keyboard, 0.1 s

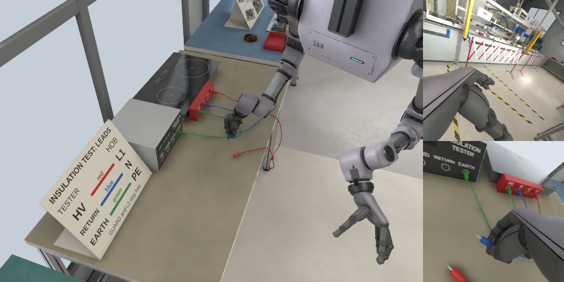R 93 1095 1200, 8 97 -23, -51 23 83, 6, tips 15 38 124, 22 60 126, 5 57 125, -12 41 57, -27 38 53. L 376 826 487, -52 55 -65, -81 -9 58, 96, tips 15 12 123, 26 -105 124, 5 -106 125, -16 -106 122, -40 -102 103. Base. Camera 1158, 0 69 73, 100 0 0

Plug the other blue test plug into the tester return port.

R> a12 r2 s3 k1 e4 x6 little 0 1 -2
